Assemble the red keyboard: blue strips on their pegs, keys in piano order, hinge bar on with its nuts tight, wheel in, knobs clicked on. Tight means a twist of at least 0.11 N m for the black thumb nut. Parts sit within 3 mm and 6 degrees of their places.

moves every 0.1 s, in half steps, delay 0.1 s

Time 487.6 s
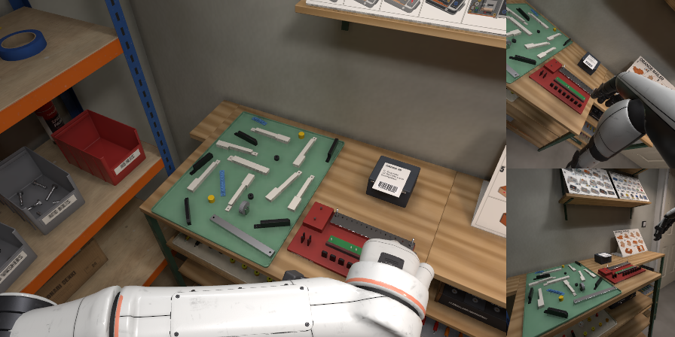C546 R538668327500600499547501588136t521485675i530648677m506649678r482650673l460647646e424604288

hold
Ri499500500m500498500
Ri497500500m500473498r500485502l500497502
Ri494500500m501437479r501441491l502469509
Ri493500499m502422446r502416458l509424494
Rm503443439r503428424l511413455
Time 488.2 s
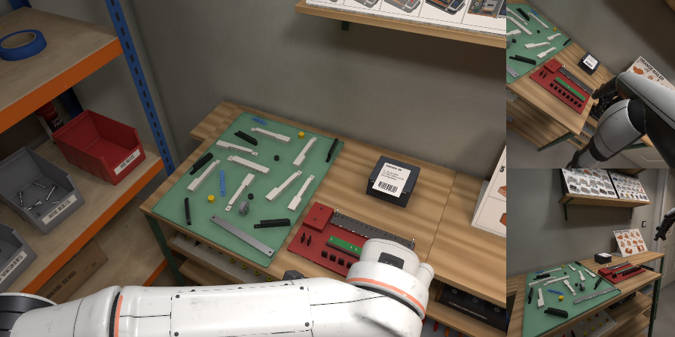C546 R538668327500600499547501588104t521484675i523646677m507574641r484574648l466590651e424604288

Rm502476455r501466433l506444432
Rm501495482r501493464l502483451
Rm500498491r501500491l501501480
Ri499501500m500500494r501501497l501501494
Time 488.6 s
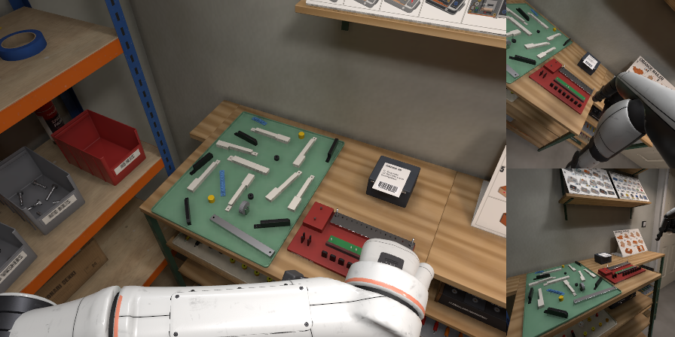C546 R538668327500600499547501588097t521484675i522643678m508562610r485556596l469554590e424604288

R498500514t500506501i499496500l501501495
R494498535498502502500t500511501i500490500l500501496
R491498558495506509500t500513501i500488500
R491498576490512515500t500513500i500489500
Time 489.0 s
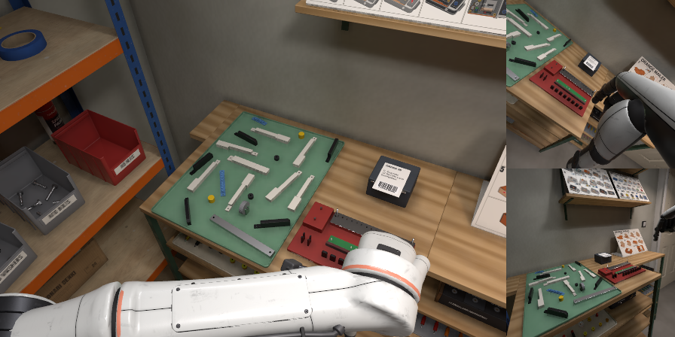C546 R536668336495600496550506586079t522497677i521632678m509562606r486557594l469555585e425604287

R493498586489518522500t500513500i500488500
R493498588487518524500t500513500i500488500
R493498586489518524500t500513500i500489500
R493498586491520523500t500512500i500488495
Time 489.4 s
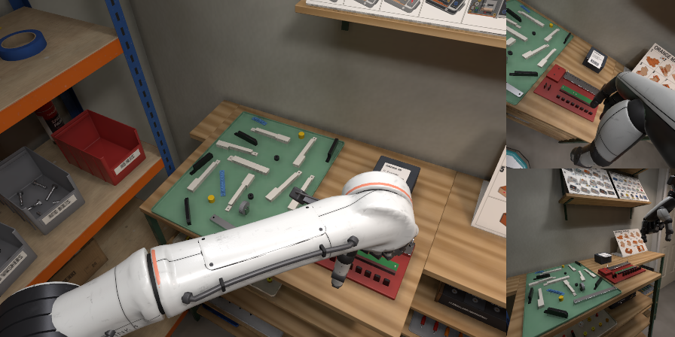C546 R534668352478597489558522578059t522511677i521619678m509562606r486557594l469555585e437604292

R491498586491520523500t500510499i500488489
R492500584491518525500t500509494i501488482
R492500582491518525500t500510486i502489483
R492502582491518527500t500509484i502490490
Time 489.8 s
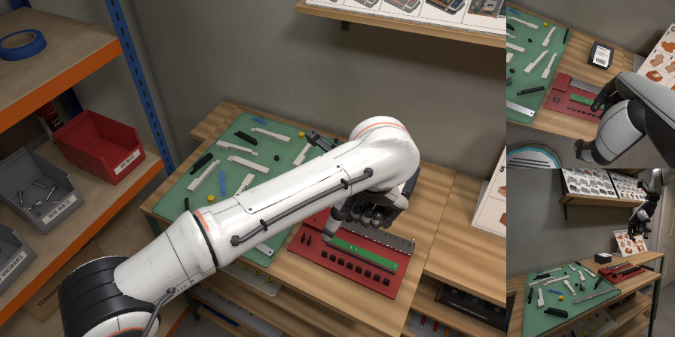C546 R532668371458590486563540566036t522525671i523602660m509562606r486557594l469555585e452608302

R490502582493518527500t500503491i502490496
R492502582493518527500t501505490i501494499
R492500580495518525500t502510494i501495500
R490500580497516523500t502511495i500495500
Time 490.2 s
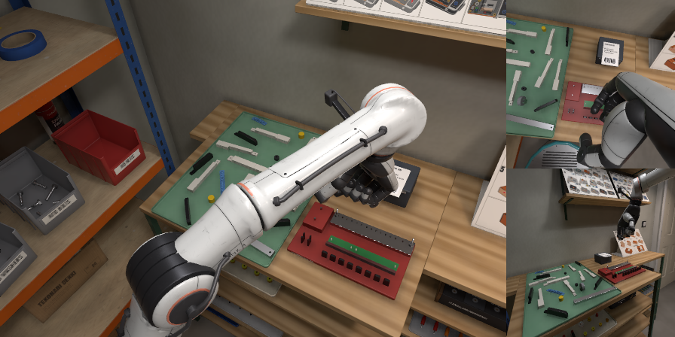C546 R529667390439579488562557554023t523533656i525593656m509562606r486557594l469555585e467617316

R488498568498510516500t501509499i500496500
R492498547501504508500t501505500
R495498527502502504500t500502500
Rt500501500
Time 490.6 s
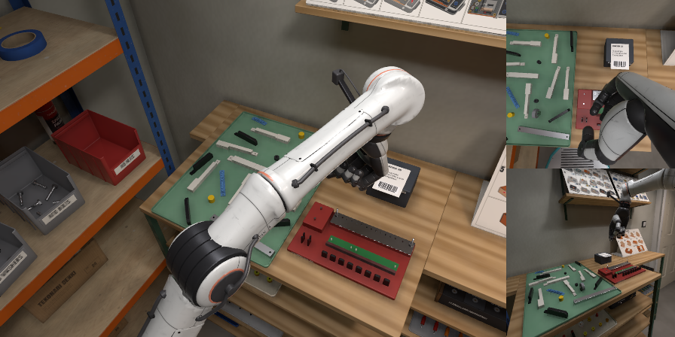C546 R527667402433573490560562550013t524542655i525590657m509562606r486557594l469555585e474625324

Rt500499500
Rt501502498i501495498m500500499r500500499l501500499
Rt500502500i500499500m501500500r500499500l501500500
R498498498t500504499i500497499m500500499r500500499l501500499
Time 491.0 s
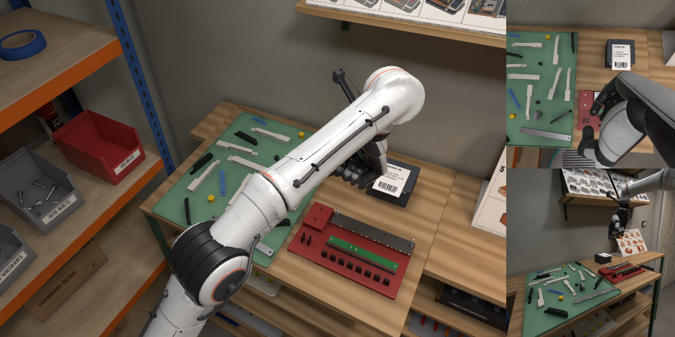C546 R527667402433573491560562550010t525544654i525588656m509562605r486557593l470555584e474625324

Rt500501501i500502501m500500501r500500501l500500501
R496496497
hold
hold
hold
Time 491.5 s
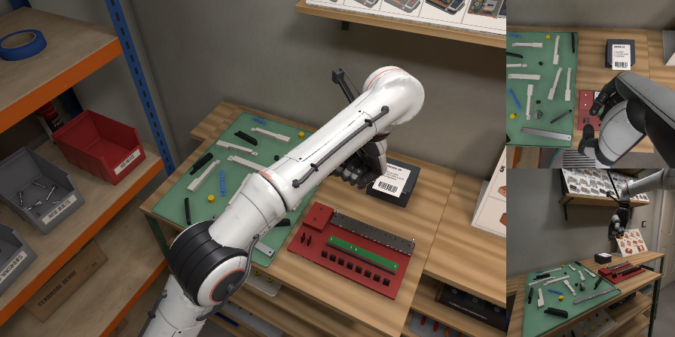C546 R527667402433573491560562551010t525544655i525589657m509562606r486557594l470555585e473625324

R481506512500500498500
R463516527499502496500l501500499
R443526541501506492500
R430534549500510488500
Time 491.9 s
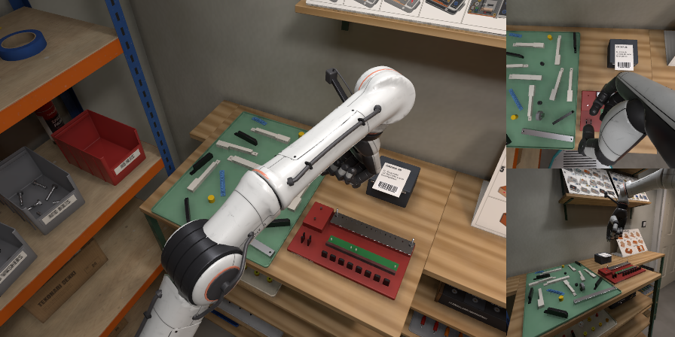C546 R520671407434575492563560549010t525544655i525589657m509562606r486557594l470555585e467621323

R420536554500514484500
R420536556500516482500
R418536557499516480500
R418536557499516480500
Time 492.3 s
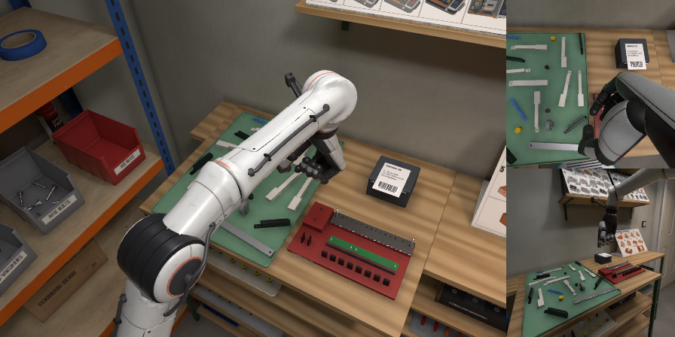C546 R503680420443582497574553541010t525544655i525589657m509562606r486557594l470555584e454614321

R420536556499516480500
R419538559497516480500
R418538557497516480500
R420536556496516480500
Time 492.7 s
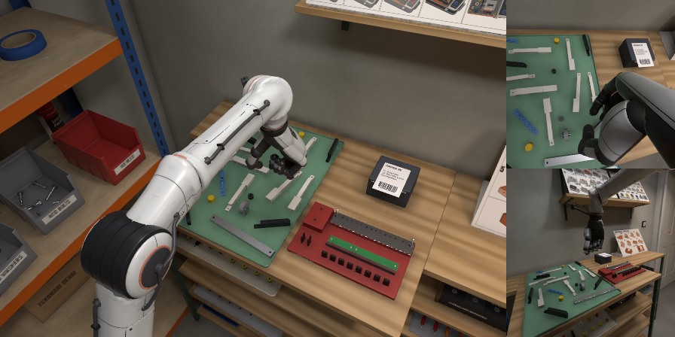C546 R488688432455589501584543532010t525544655i525589657m509562606r486557594l470555584e444612323

R420536556496516482500
R421542558496514482500
R424548554494514483500
R428554551492516485500
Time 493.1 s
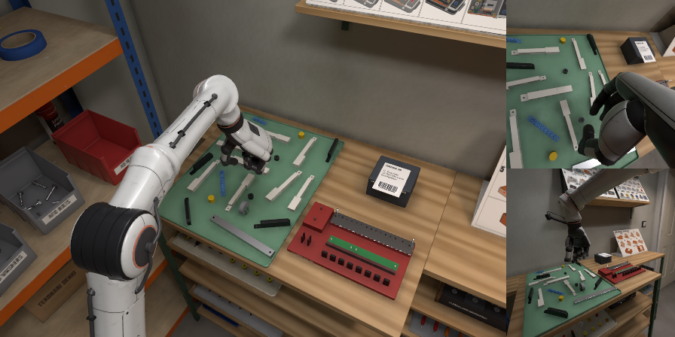C546 R472698445468595501593531520010t525544655i525589657m509562606r486557594l470555584e438617333

R436564548492514485500
R445574541492512487500
R459582527495510491500
R478582515499506494500
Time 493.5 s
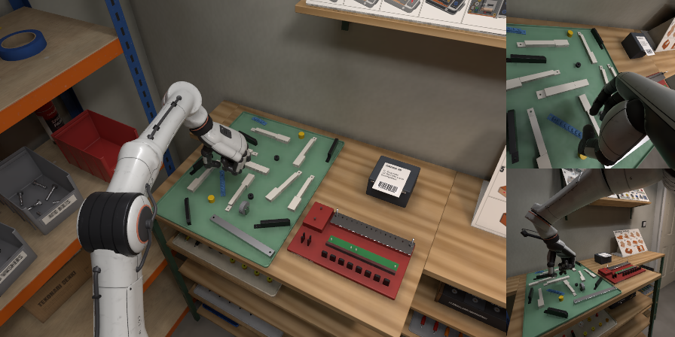C546 R458715456480598498598520507010t525544655i525589657m509562606r486557594l470555584e432626347

R493564505
R498540500
R502516498
R501502496
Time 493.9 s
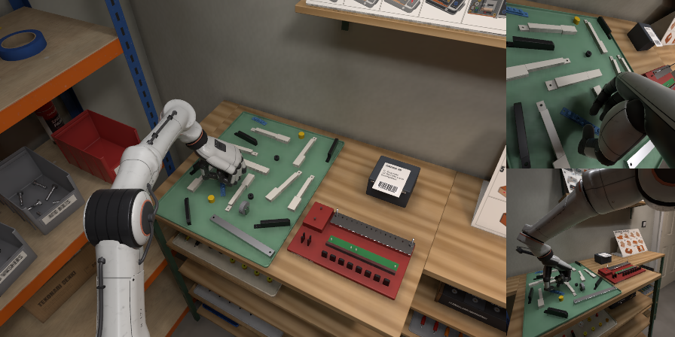C546 R457726457481598498598519507010t525544655i525589657m509562606r486557594l470555584e432629350

R501498496500500500500
hold
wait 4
R504496498
hold
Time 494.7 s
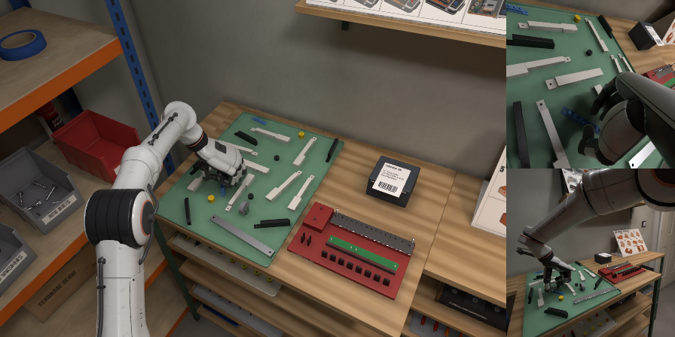C546 R457726457481598498598519507010t525544655i525589657m509562606r486557594l470555584e432629350

R502498498
hold
hold
R500500498
R500504500
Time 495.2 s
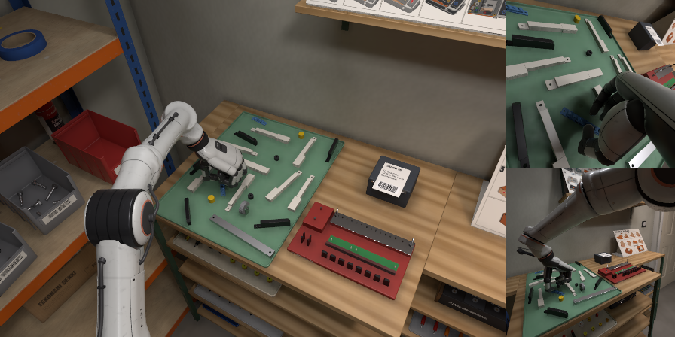C546 R457726457481598498598519507010t525544655i525589657m509562606r486557594l470555584e432629350

R498508500500500502500
R498508500500498502500
R500508500
R500508498
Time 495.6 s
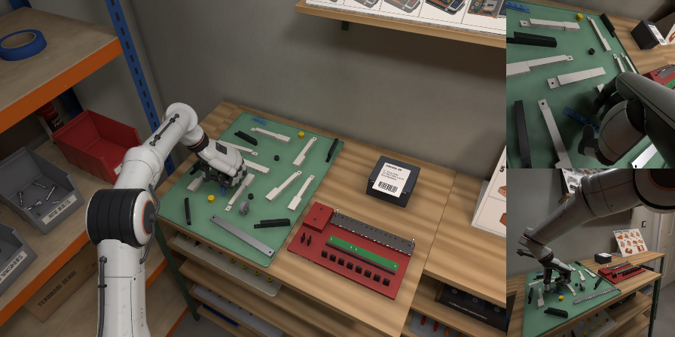C546 R457728457480598498598520508010t525544655i525589657m509562606r486557594l470555584e432630351

R500510498
R500506498
R499496496
R499496496i499500501
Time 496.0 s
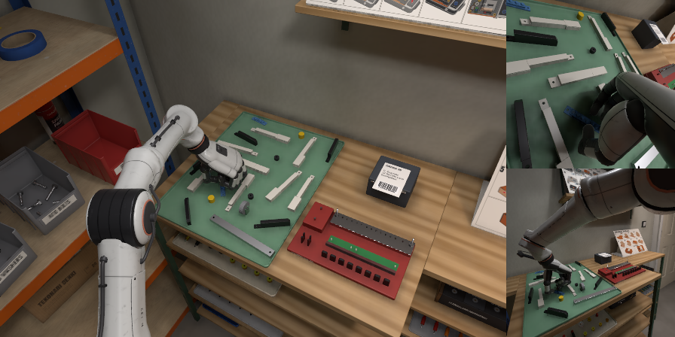C546 R457729457480598498598520507010t525544655i525589656m509562606r486557594l470555584e432630351

hold
R502498498
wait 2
Rt500503500i501496500
R502496498t500505500i501495500
Ri501495500
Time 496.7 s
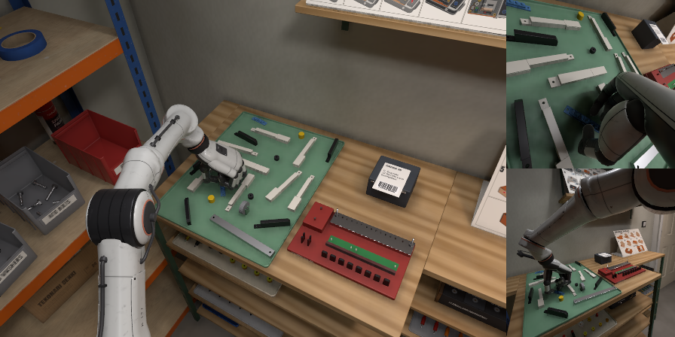C546 R457729457480598498598520508007t525546655i525587657m509562606r486557594l470555584e432630351

Rt500504500i500495500
Rt500503500i500495500
Ri501495500
Rt500503500i501494500
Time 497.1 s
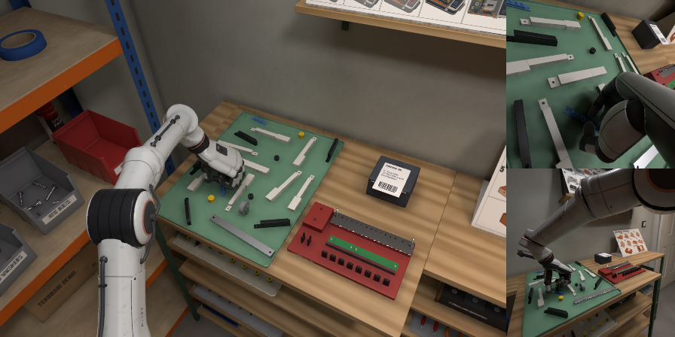C546 R457729457480598498598520508000t525551655i526581657m509561606r486557594l470555584e432630351

Rt500504500i501494500
Rt500500499i500499499
Rt500502498i500498498m500500498r500500498l500500499
Rm500500496r500500496l500501497
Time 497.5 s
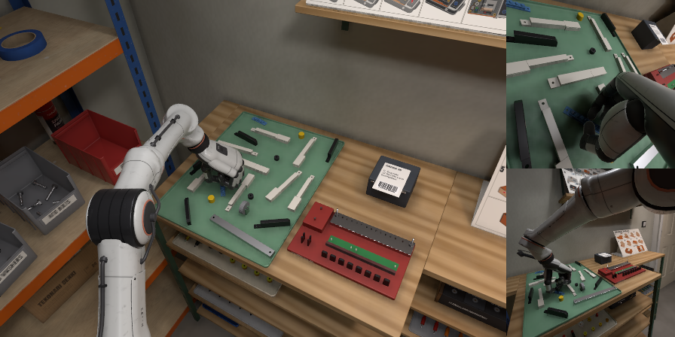C546 R457729457480598498598520508000t525551655i526578657m509562605r486557594l470555584e432630351

Rt500504499i500497499m500499495r500500496l501500496
Rm500500495r500500496l501501496
Rm500500496r500501497l500501497
Rm500501497r500501497
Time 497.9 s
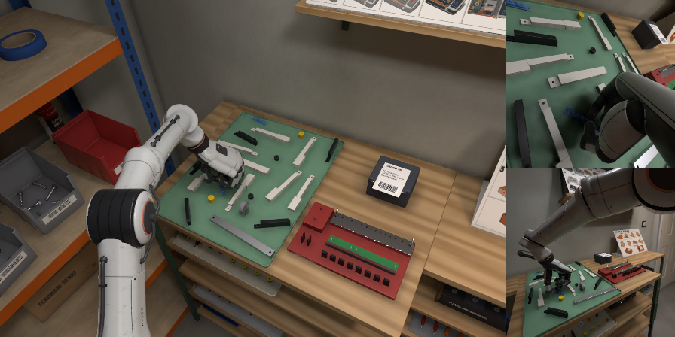C546 R457729457480598498598520508000t524552655i526578658m509561600r486557589l470556580e432630351

hold
hold
R500488498
R499478496
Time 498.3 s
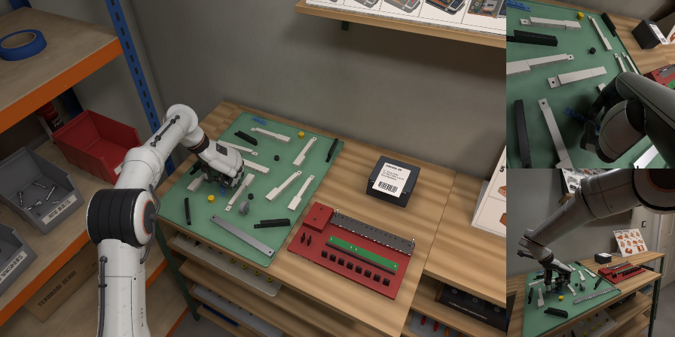C546 R457729457480598498598520508000t524552655i526578658m509562598r486558587l469557579e432630351

R499476496
R502480498
hold
R502494498
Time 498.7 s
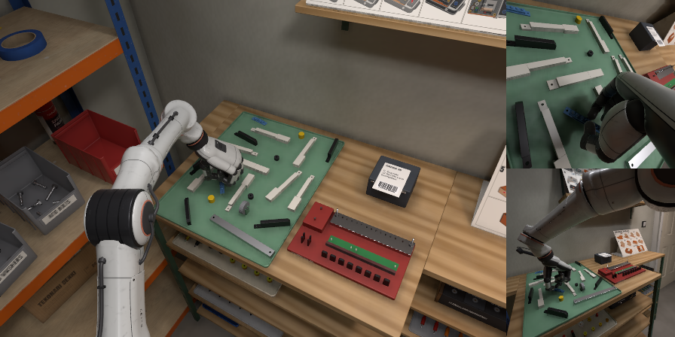C546 R457724457480598498598520508000t524552655i526578658m509562598r486558587l469557579e432629350

hold
hold
R500474498
R503448496
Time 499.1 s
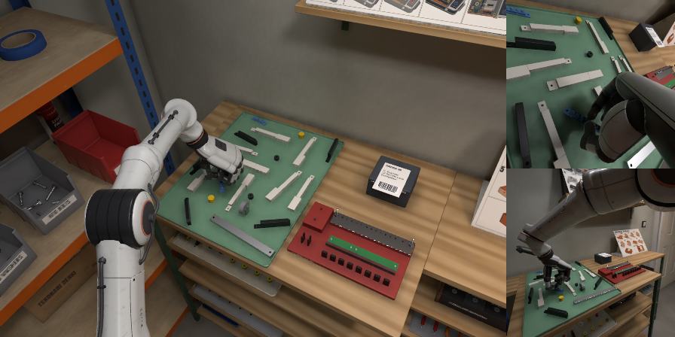C546 R457723457480598498598520507000t524552655i526578658m509562598r486558587l469557579e432629350

R518426484500498500500
R536422469500494500500
R561436454500488500500
R580458444500484500500
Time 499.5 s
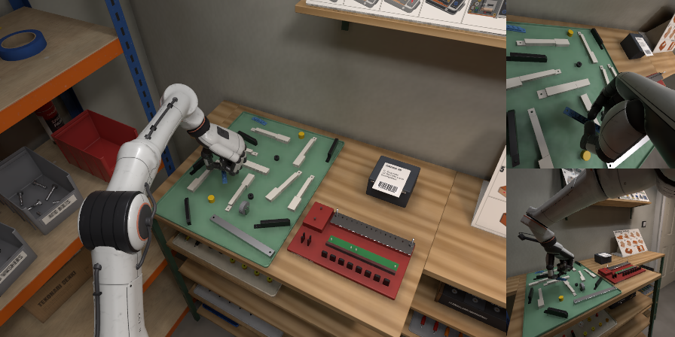C546 R464707452480598497597520512000t524552655i526578658m509562598r486558587l469557579e434622342

R587478437500480500500
R587490435500478500500
R588496434500476500500
R589496436500476500500
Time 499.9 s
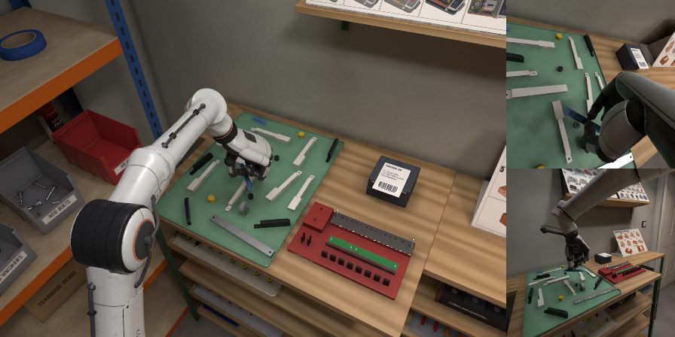C546 R484705438480598494593521529000t524552655i526578658m509562598r486558587l469557579e440615329

R590496434500476498500
R588498434502478498500
R587498435502478498500
R587498435500476498500
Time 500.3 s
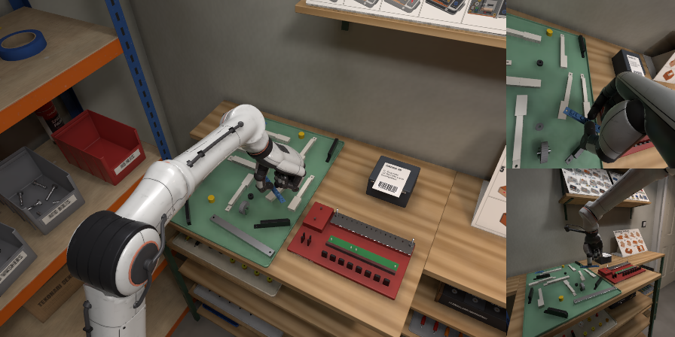C546 R506705422482598490585521548000t524552655i526578658m509562598r486558587l469557579e444611319

R588496434500476498500
R587498435500478500500
R587496435502478498500
R587498435502476498500
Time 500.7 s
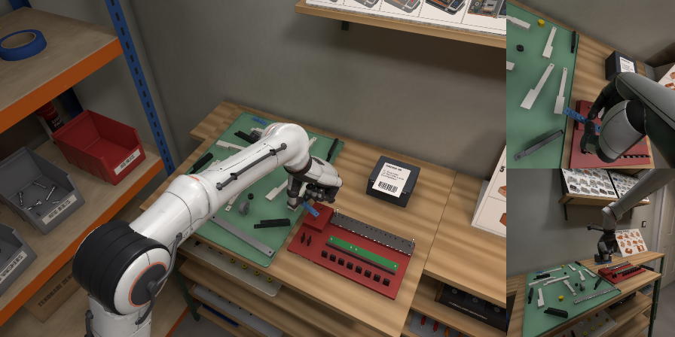C546 R523705409484598487577521561000t524552655i526578658m509562598r486558587l469557579e449610314

R587498435500476498500
R587498435500478498500
R585500437502478498500
R585506437500476500500
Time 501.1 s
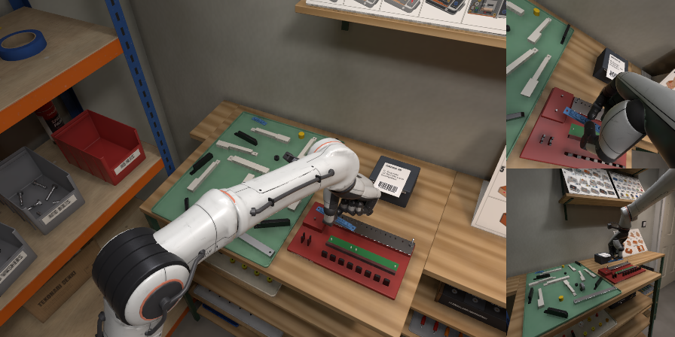C546 R542705395487598485564520574000t524552655i526578658m509562598r486558587l469557579e456612312

R585518437500478500500
R581532439500480498500
R564554450500486498500
R544568464500492498500
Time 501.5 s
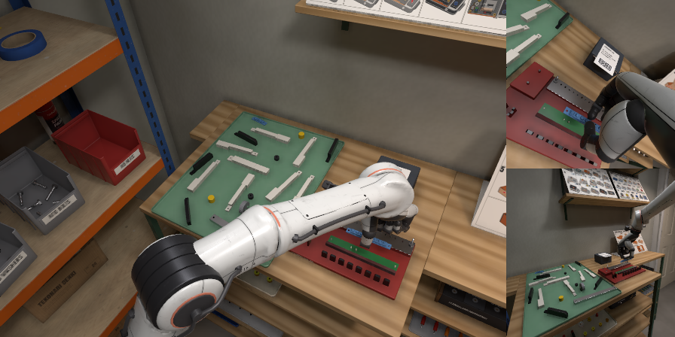C546 R560712383489598483552520583000t524552655i526578658m509562598r486558587l469557579e468617312

R522562481500496498500
R505542493
R498520498
hold
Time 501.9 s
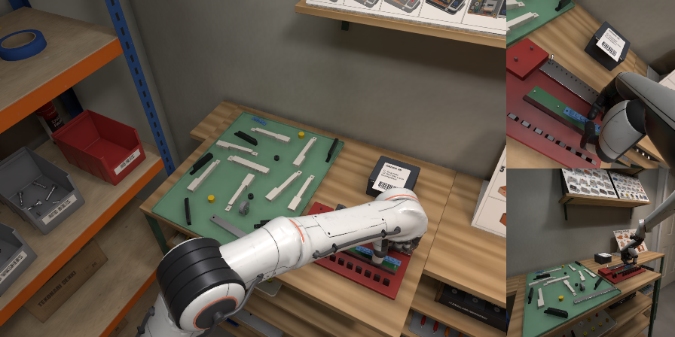C546 R563723380489598482551520584000t524552655i526578658m509562598r486558587l469557579e472619313

hold
hold
hold
hold
R496498501
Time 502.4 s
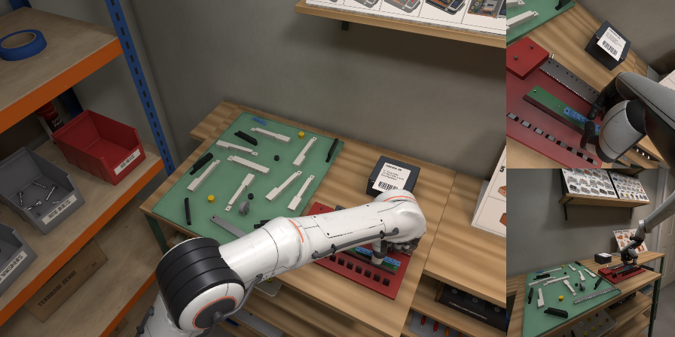C546 R563723380490598483551520584000t524552655i526578658m509562598r486558587l469557579e472619313

hold
R496498501
hold
hold
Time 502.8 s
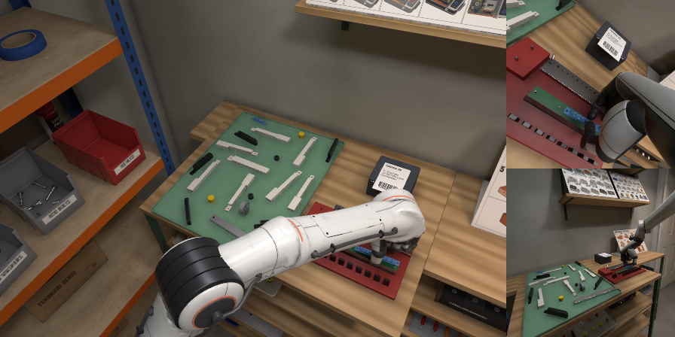C546 R563723381490598482551520584000t524552655i526578658m509562598r486558587l469557579e472619313

hold
R498500498502502500500
R496502497502506500500
R496504497500508500500
R496506499500506500500
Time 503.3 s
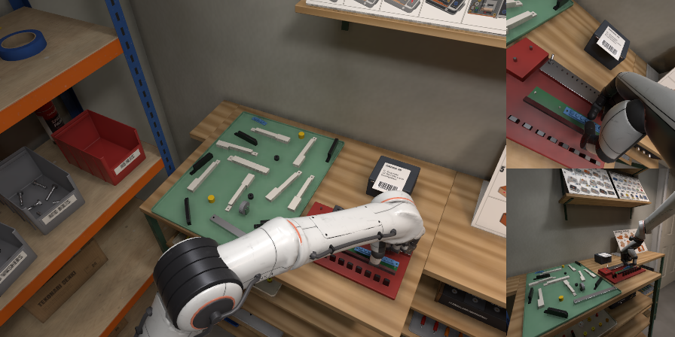C546 R562724381489598484554520582000t524552655i526578658m509562598r486558587l469557579e471619312

R498508498
R498508498
R498506498
hold
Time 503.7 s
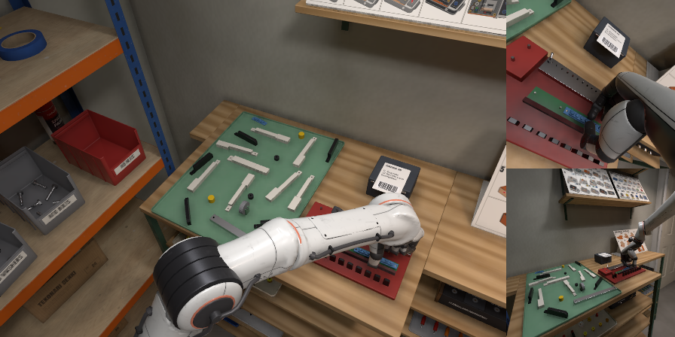C546 R562725381489598484555519581000t524552655i526578657m509562598r486558587l469557579e471619313

R498498498
hold
hold
hold
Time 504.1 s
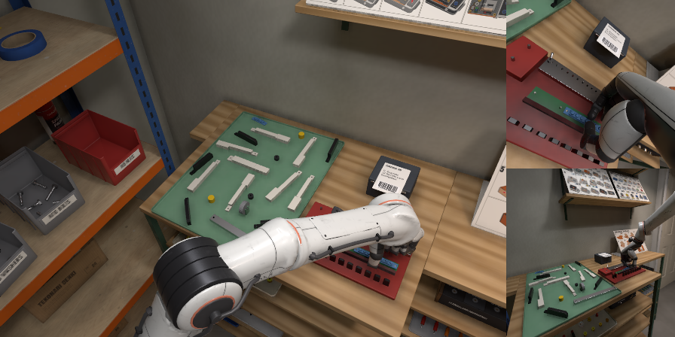C546 R562725381489598484555519581000t524552655i526578657m509562598r486558587l469557579e471619313

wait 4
R500500498
R500500500
hold
R500500498
R499500496
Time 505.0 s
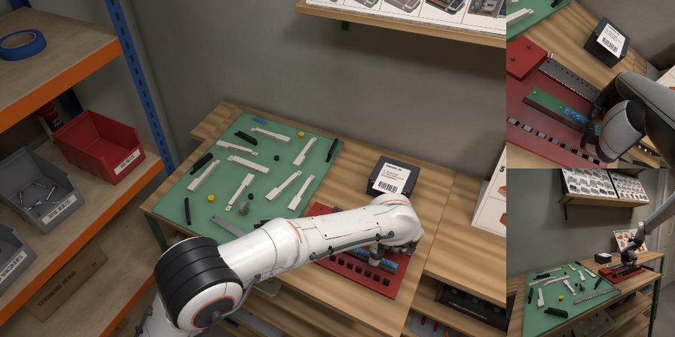C546 R562725381489598484555519581000t524552656i526577657m509562598r486558587l469557579e471619313

R498500496
R497500494
hold
R495500495i500497499m500500499r500501499l501500499
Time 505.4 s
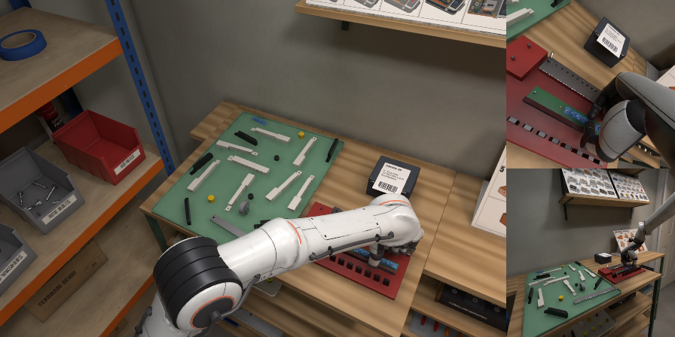C546 R562725381489598484555519581000t524553655i526578657m509562598r486558587l469557579e471619312

R496502497
R498502498
R498500500
hold
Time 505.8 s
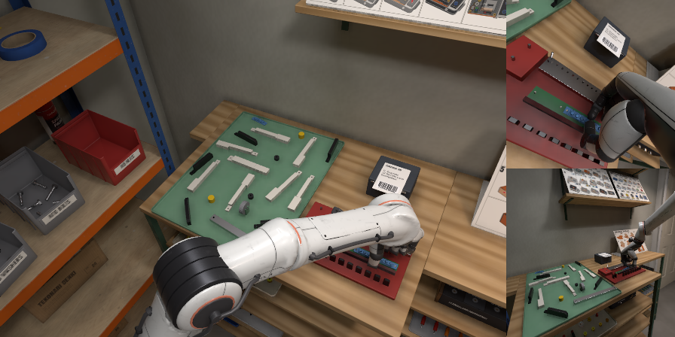C546 R562725381489598484555519581000t524553655i526577657m509562597r486558586l470557578e471619313

R498502498
hold
hold
R498500498t500501499i500498499
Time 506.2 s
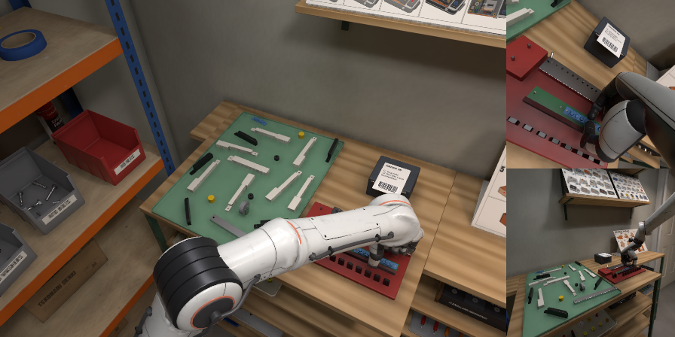C546 R562726381489598484555519581000t524552655i526577657m509562597r486558586l470557578e471619313

Rt500501500i500499500
R498498498t500499500i500501500
R498496498t500498500i500502500
Rt500497500i500503500
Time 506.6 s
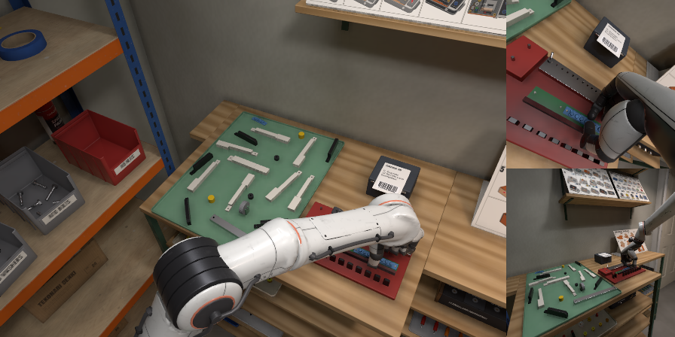C546 R562725381489598484555519581000t524551655i526578657m509562597r486558586l470557578e471619313

R498492498t500497500i499504500
R498474498t500496500i499509500m500500503r500499503l500499502
R500458498t500498500i499507500m500499505r500500503
R500454498t500499499m500498505r499501504l500500504
